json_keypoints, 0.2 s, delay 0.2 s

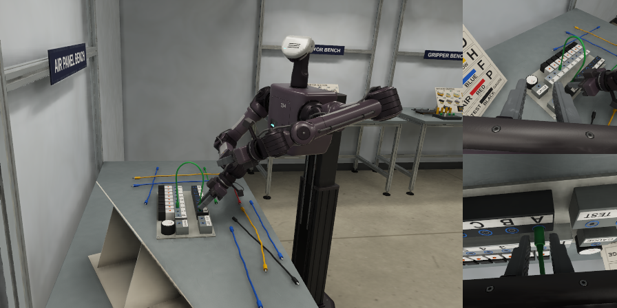R 481 37 66, 65 -14 -75, 20 98 0, 24. L 498 311 346, 44 -76 -47, -87 -50 0, 33. Base. Camera 947 1416 742, -37 -88 -30, -93 38 5
{"right": {"points": [403.4, 52.9, 155.9, 477.0, 15.0, 66.3, 485.9, 58.1, 66.2]}, "left": {"points": [445.3, 402.5, 402.7, 474.9, 297.5, 346.1, 521.0, 324.1, 345.9]}, "base": [0.0, 0.0, 0.000]}

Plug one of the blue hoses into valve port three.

{"right": {"points": [370.3, 49.2, 196.9, 444.4, 11.7, 107.5, 452.1, 55.1, 106.6]}, "left": {"points": [445.1, 402.7, 402.4, 474.7, 297.7, 345.8, 520.8, 324.3, 345.6]}, "base": [0.1, -0.2, 0.000]}
